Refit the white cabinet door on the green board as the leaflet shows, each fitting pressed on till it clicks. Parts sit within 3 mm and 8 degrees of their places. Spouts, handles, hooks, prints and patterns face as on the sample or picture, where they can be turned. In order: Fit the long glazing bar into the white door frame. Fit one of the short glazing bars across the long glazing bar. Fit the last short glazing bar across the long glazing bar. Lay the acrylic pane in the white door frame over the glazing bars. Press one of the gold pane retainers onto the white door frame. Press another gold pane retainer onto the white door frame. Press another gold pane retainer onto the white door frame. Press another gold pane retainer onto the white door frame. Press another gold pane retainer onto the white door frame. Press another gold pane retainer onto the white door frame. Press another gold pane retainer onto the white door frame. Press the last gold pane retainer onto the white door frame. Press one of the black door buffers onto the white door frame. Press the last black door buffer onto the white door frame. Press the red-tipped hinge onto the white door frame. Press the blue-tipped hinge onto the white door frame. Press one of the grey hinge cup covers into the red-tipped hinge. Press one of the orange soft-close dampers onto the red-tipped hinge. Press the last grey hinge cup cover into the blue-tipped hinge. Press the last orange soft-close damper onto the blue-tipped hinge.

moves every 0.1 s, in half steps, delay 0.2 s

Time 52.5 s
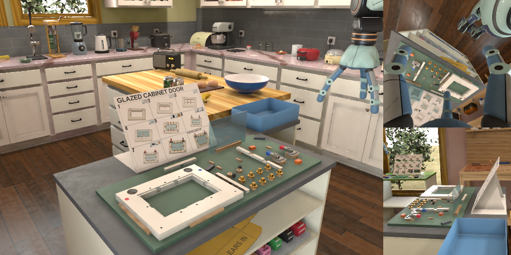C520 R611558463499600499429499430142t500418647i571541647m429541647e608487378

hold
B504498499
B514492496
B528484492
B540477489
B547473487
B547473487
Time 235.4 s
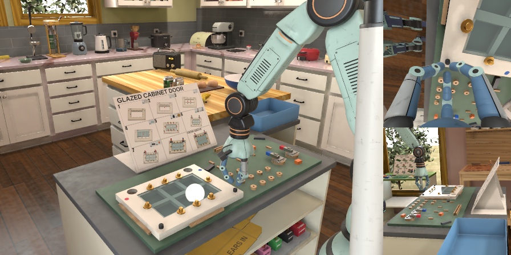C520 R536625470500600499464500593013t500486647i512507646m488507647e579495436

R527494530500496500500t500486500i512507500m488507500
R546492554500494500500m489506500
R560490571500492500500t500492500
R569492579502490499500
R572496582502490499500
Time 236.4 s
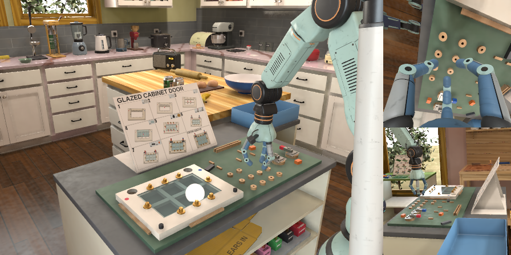C520 R563623500499600499452500588040t500472647i524514647m476514647e587497448

R572500582500490500500
R572500582500490500500
R572502582501490498500
R572504582501490498500
R571506580502490499500
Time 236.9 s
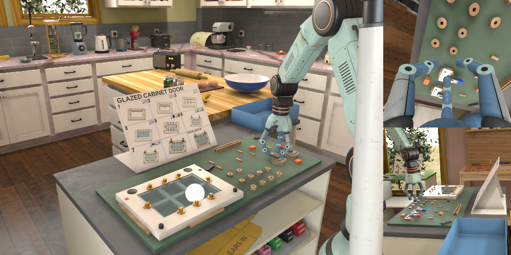C520 R582623523498600499444500583040t500472647i524514647m476514647e593504461

R568510577502490499500
R563516572502490499500
R546516556
R530510535501496498500
R515504517
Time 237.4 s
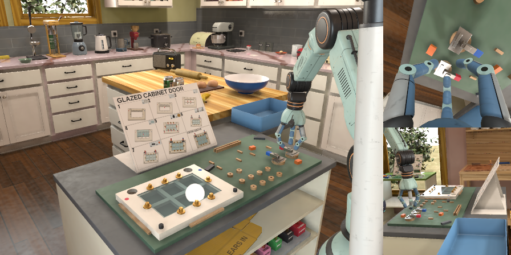C520 R600625543498600499436500577040t500472647i524514647m476514647e600514474

hold
hold
hold
R498512501501500502500
R499524502
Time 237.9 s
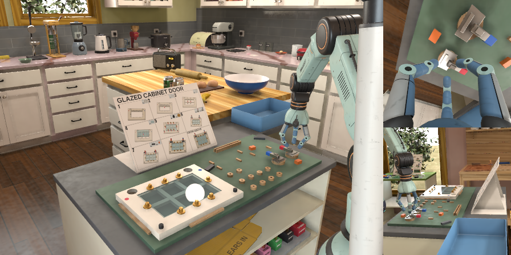C520 R603626547499600500436500576040t500472647i524514647m476514647e600515476

R499530502
R498530501t500505500i496497500m505497500
R500520500
R500510500t500505500i496498500m505497500
Rt500505500i495498500m505497500
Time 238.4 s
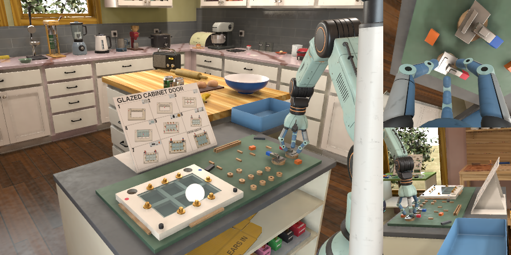C520 R602633547499600500436499576036t500474647i523513647m478513647e600518478

Rt500505500i496498500m505497500
Rt500505500i496497500m505497500
Rt500505500i496497500m505497500
Rt500505500i496497500m505497500
Rt500500499i495498500m501500499
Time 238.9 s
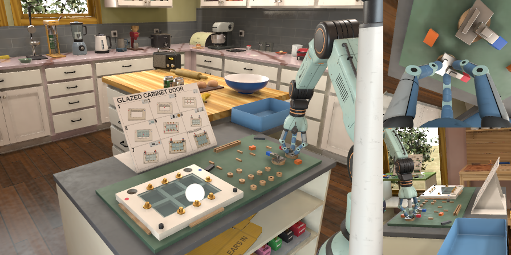C520 R602633547499600500436499576021t500482647i517510647m485509647e600518479

Rt500499499i495498500
Rt500504498i497499498m506497497
Rt500509498i493496496m511494496
Rt500510497i490495494m514493494
hold
